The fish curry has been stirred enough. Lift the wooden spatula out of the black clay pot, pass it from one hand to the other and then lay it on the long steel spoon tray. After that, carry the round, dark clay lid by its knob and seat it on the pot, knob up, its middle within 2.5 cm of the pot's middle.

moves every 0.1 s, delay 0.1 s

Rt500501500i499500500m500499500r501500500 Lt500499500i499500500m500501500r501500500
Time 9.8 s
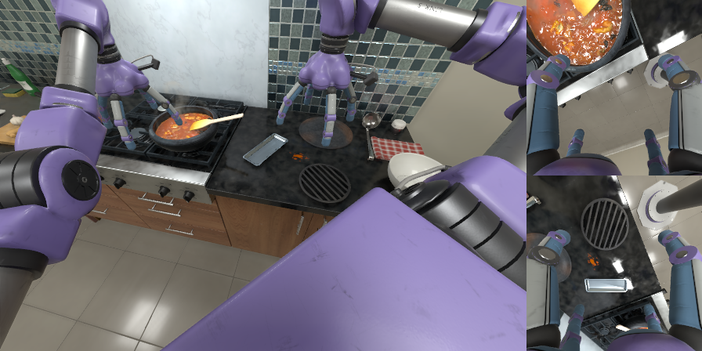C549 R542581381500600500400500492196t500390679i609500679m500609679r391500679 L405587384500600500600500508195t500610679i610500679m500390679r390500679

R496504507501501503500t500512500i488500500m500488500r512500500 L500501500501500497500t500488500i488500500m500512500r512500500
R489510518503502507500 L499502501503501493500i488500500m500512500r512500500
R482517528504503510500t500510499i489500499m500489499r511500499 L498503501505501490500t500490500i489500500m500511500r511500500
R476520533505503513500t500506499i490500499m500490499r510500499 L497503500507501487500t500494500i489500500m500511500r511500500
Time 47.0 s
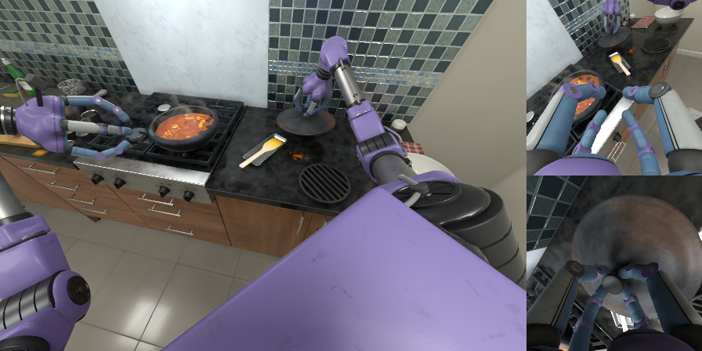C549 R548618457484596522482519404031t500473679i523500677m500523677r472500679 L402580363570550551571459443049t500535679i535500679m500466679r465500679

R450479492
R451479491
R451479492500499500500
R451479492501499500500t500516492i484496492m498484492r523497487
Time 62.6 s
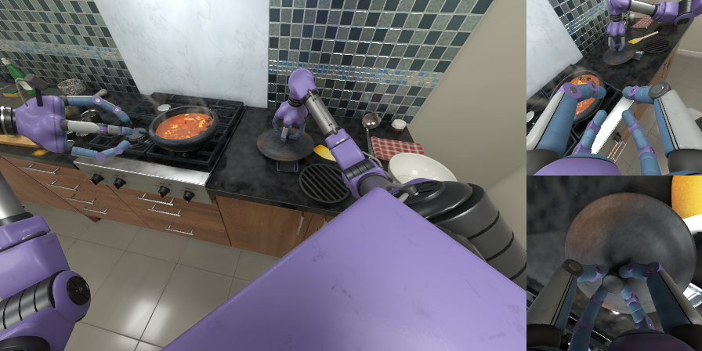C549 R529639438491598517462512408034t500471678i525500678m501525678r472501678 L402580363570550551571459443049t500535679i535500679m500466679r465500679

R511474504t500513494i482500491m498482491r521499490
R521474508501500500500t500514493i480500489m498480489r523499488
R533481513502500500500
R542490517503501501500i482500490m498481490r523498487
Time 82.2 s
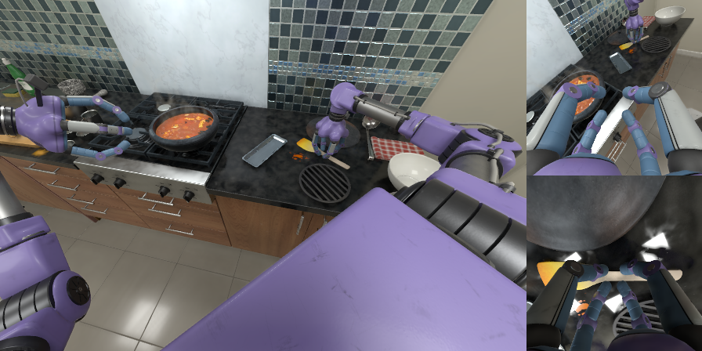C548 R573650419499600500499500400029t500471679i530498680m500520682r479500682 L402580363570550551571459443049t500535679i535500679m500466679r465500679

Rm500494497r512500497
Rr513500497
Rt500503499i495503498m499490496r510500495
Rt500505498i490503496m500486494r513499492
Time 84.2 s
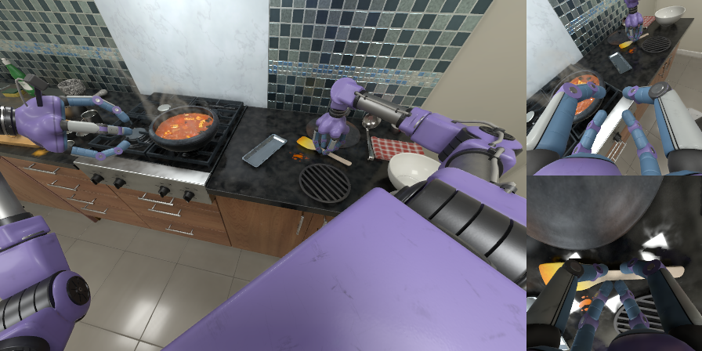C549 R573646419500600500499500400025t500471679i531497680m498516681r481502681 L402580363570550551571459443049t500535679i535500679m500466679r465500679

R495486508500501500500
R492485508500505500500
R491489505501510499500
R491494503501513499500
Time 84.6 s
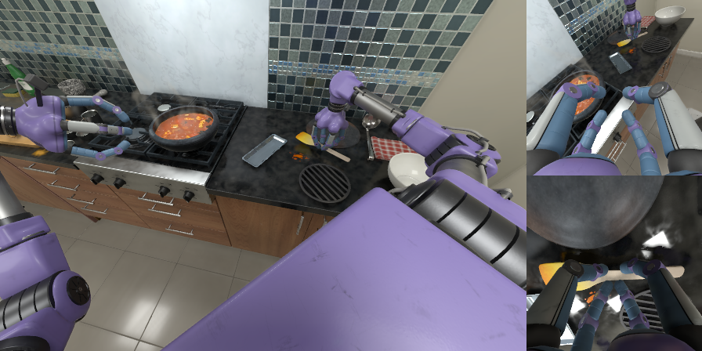C549 R570641422500600500492500400025t500471679i531497680m498516681r481502681 L402580363570550551571459443049t500535679i535500679m500466679r465500679

R492497502501514499500
R493499501501514499500
R493500500501514499500
R493500500501514499500
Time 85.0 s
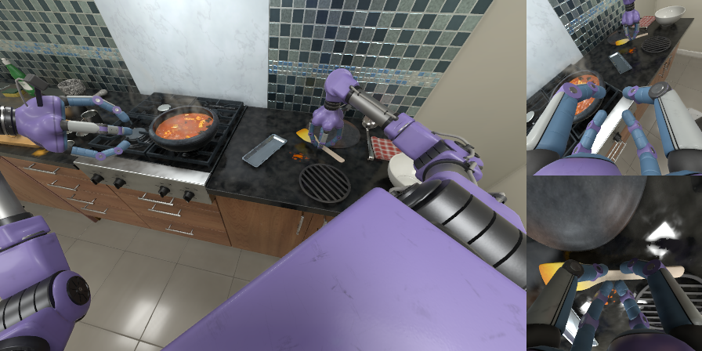C549 R567640423502600502471502404025t500471679i531497680m498516681r481502681 L402580363570550551571459443049t500535679i535500679m500466679r465500679

R492500500501514499500
R493499500501514499500
R493499500501514500500
R493499501501514500500
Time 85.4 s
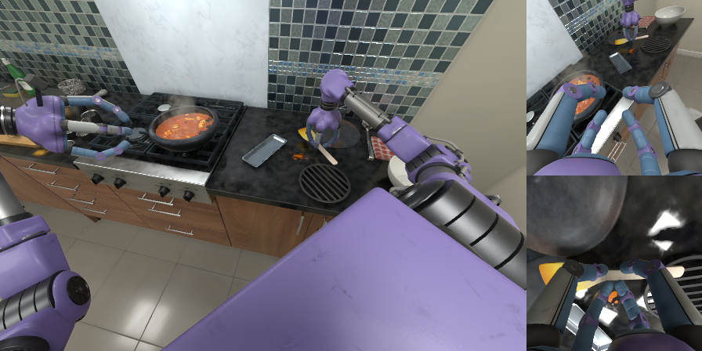C549 R564640423503600503452504412025t500471679i531497680m498516681r481502681 L402580363570550551571459443049t500535679i535500679m500466679r465500679

R492499501501513499500
R492500500501513499500
R493500500501514499500
R493499501501514499500
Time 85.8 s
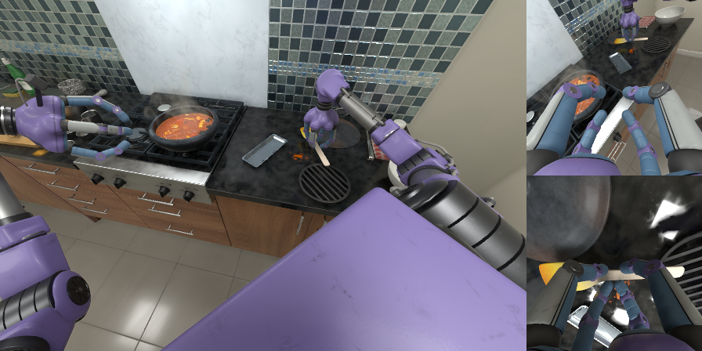C549 R561640423505600504435506424025t500471679i531497680m498516681r481502681 L402580363570550551571459443049t500535679i535500679m500466679r465500679

R492499501501514500500
R488500500501514500500
R482500499501513500500
R472500498501511502500
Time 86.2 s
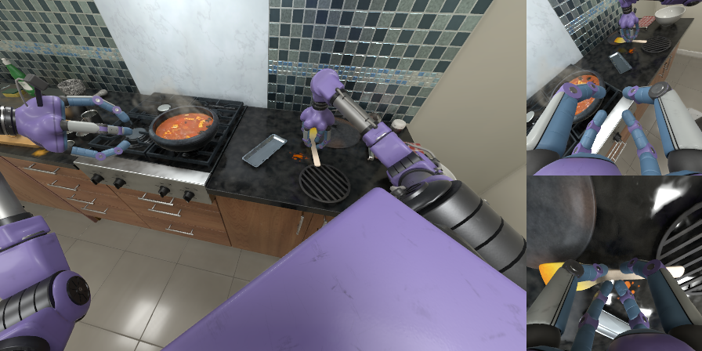C549 R556639423505600504421507439025t500471679i531497680m498516681r481502681 L402580363570550551571459443049t500535679i535500679m500466679r465500679

R464500497501508503500
R461500496501505503500
R460500496501504503500
R460500496501503504500
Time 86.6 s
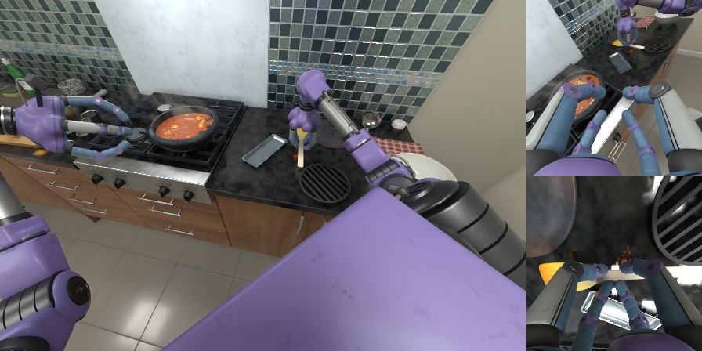C549 R540639422501600505415504447025t500471679i531497680m498516681r481502681 L402580363570550551571459443049t500535679i535500679m500466679r465500679

R460500495501503504500
R460500495501504504500
R460500496501505504500
R462500496500507504500
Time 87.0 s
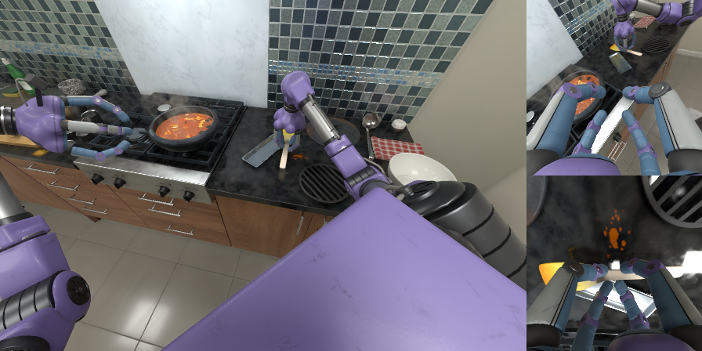C549 R522639420496600507412500452025t500471679i531497680m498516681r481502681 L402580363570550551571459443049t500535679i535500679m500466679r465500679

R464500497499510504500
R471500497499512504500
R477500498498513504500
R480500498498513504500
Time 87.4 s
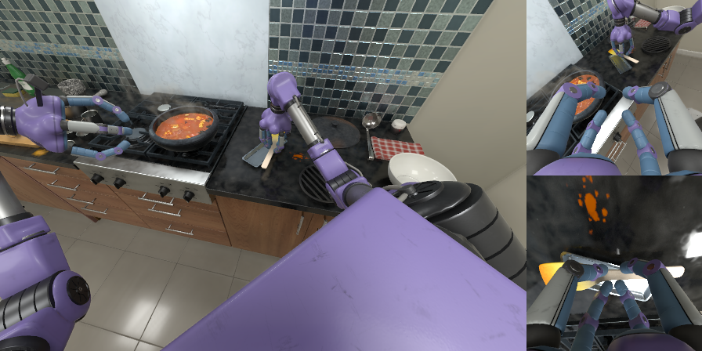C549 R510639419491599506406494468025t500471679i531497680m498516681r481502681 L402580363570550551571459443049t500535679i535500679m500466679r465500679

R481500498498513503500
R481501497498514503500
R482501498497514503500
R483500498497512503500
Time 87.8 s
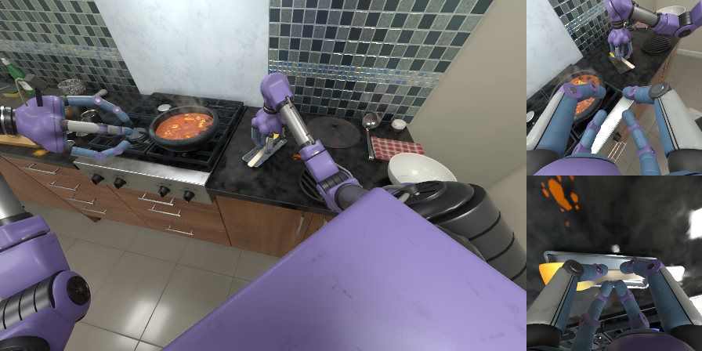C549 R501640418488599505401489488025t500471679i531497680m498516681r481502681 L402580363570550551571459443049t500535679i535500679m500466679r465500679

R484499499498510503500
R491500499499506502500
R497500499
R500500499500501500500
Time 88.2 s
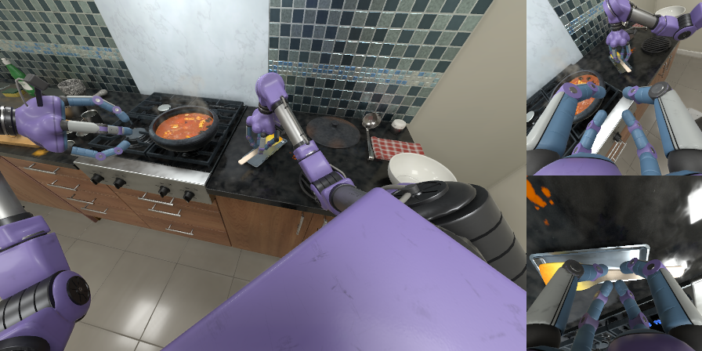C549 R497639417486599504401486498025t500471679i531497680m498516681r481502681 L402580363570550551571459443049t500535679i535500679m500466679r465500679

R500500500
hold
R500501500
R499508500499499498500
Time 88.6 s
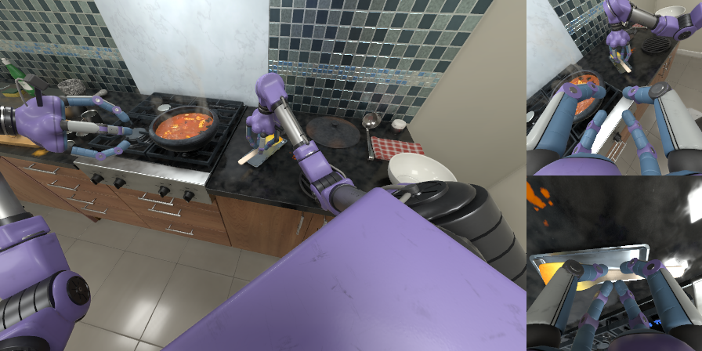C549 R497640417486599504401486498025t500471679i531497680m498516681r481502681 L402580363570550551571459443049t500535679i535500679m500466679r465500679

R498516500498499497500
R498517500498500497500
R499512500499500497500
R499506500
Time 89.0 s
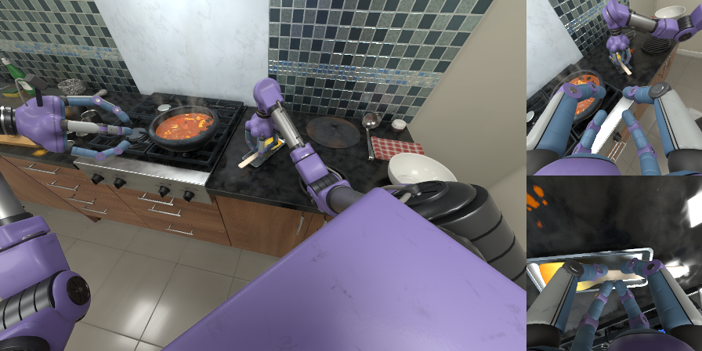C549 R496646417490599501401490498025t500471679i531497680m498516681r481502681 L402580363570550551571459443049t500535679i535500679m500466679r465500679

hold
R501500500500500500500
hold
Rm502490495
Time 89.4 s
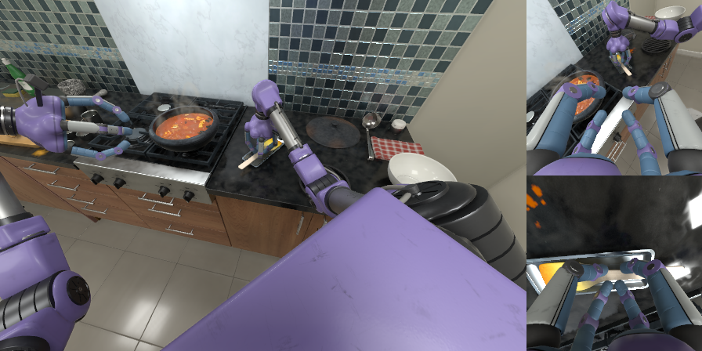C549 R497646417490600501400490498025t500471679i531497680m498516681r481502681 L402580363570550551571459443049t500535679i535500679m500466679r465500679

Rt500501498i494503497m502498497r504498496
Rt500495499i502503498m502513498r489498498
Rt500490500i508503499m502520501r476499501
Rt500490500i509503499m502524499r479499499
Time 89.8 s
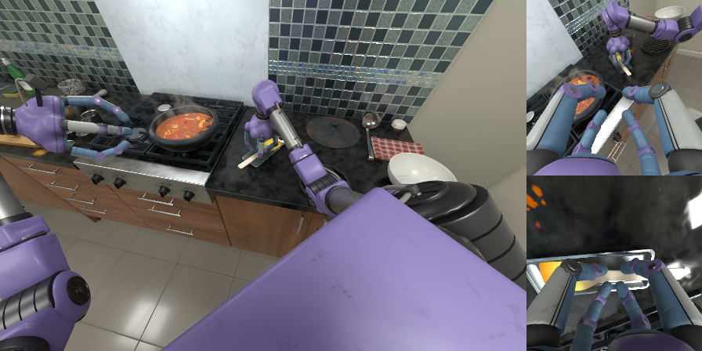C549 R497646417490600501400490498039t500466679i533499679m500525679r473500680 L402580363570550551571459443049t500535679i535500679m500466679r465500679

Rm500516500
Rt500498500m500508499r496500498
Ri501500500
hold
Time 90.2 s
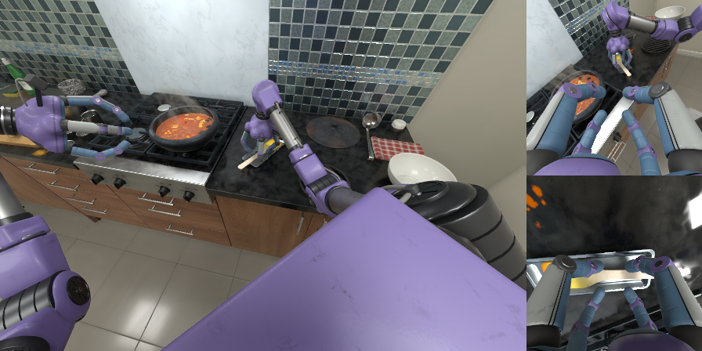C549 R497646417490600501400491498061t500460679i540500679m500540679r460500679 L402580363570550551571459443049t500535679i535500679m500466679r465500679

hold
hold
hold
R501500499
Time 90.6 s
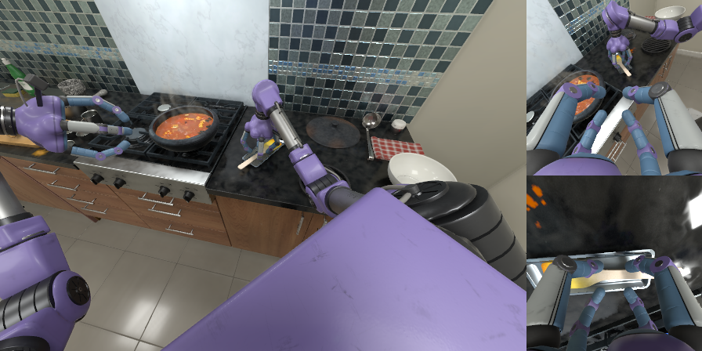C549 R497646417490600501400491498061t500460679i540500679m500540679r460500679 L402580363570550551571459443049t500535679i535500679m500466679r465500679

R501500498
R501500498
R501500498
hold
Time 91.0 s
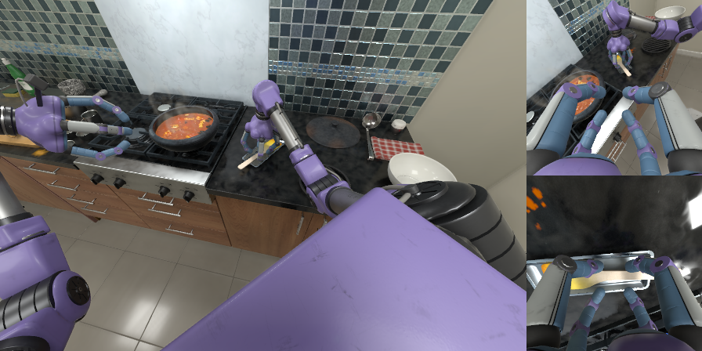C549 R497646416490600501400491498061t500460679i540500679m500540679r460500679 L402580363570550551571459443049t500535679i535500679m500466679r465500679

R500500498
hold
R500500499
hold
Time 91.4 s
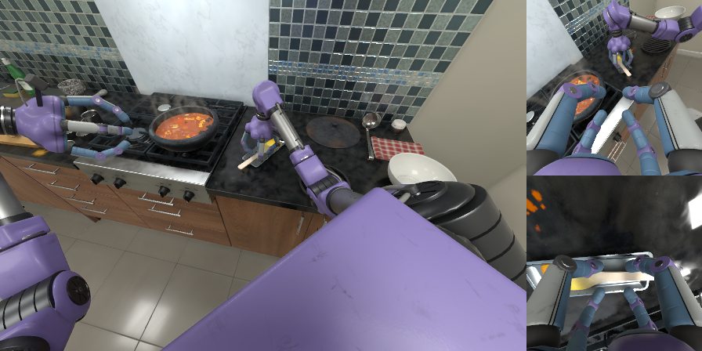C549 R497646416490600501400490498061t500460679i540500679m500540679r460500679 L402580363570550551571459443049t500535679i535500679m500466679r465500679

hold
R500492500502500501500
R501483499505500502500
R501472499509500504500
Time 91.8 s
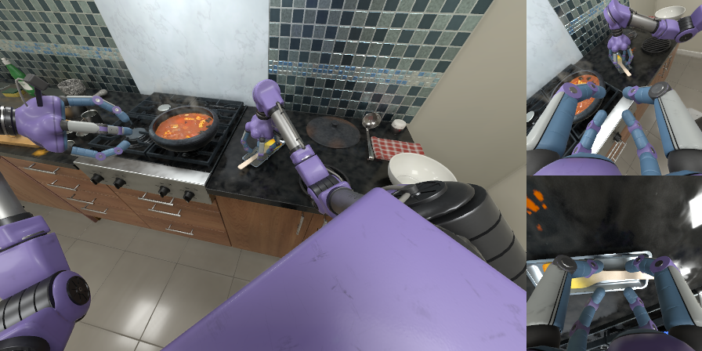C549 R497643416489599505401489497061t500460679i540500679m500540679r460500679 L402580363570550551571459443049t500535679i535500679m500466679r465500679

R504465500511500504500
R518466507509501504500
R532473515506502503500
R544484522502503502500m500499500
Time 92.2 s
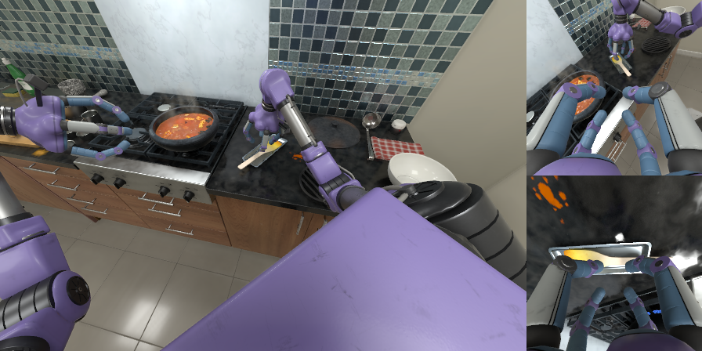C549 R504629419484597518401485497061t500460679i540500679m500540679r460500679 L402580363570550551571459443049t500535679i535500679m500466679r465500679

R548494523499504501500
R550498524498504500500
R550499524498504500500
R550498524499504500500
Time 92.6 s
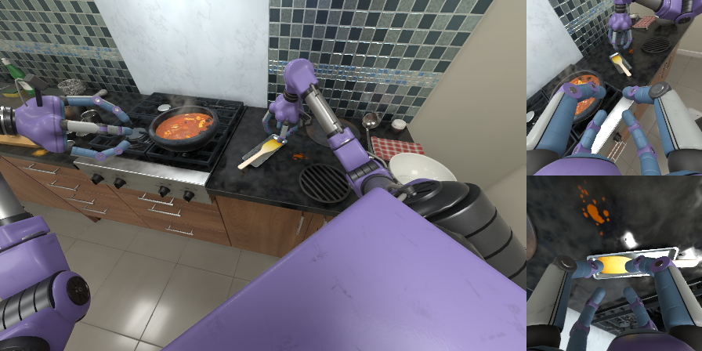C549 R525627429485597517401484503060t500460679i540500679m500540679r460500679 L402580363570550551571459443049t500535679i535500679m500466679r465500679

R550498524499504500500
R550498524498504500500
R550499524499504500500
R550500524500504501500
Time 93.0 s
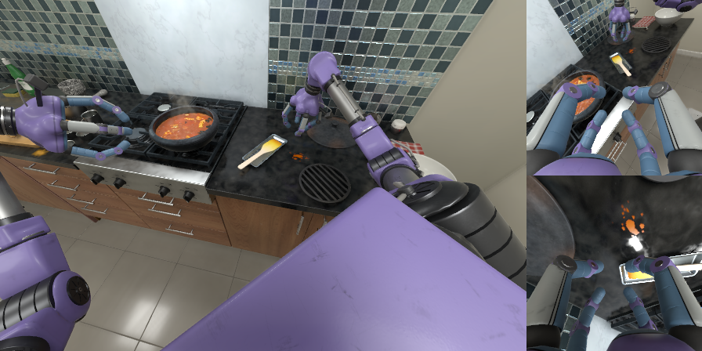C549 R546627439485598515402484509060t500460679i540500679m500539679r460500679 L402580363570550551571459443049t500535679i535500679m500466679r465500679

R550501524501504501500
R549502524502504501500
R549503524504504500500
R550503523504504500500
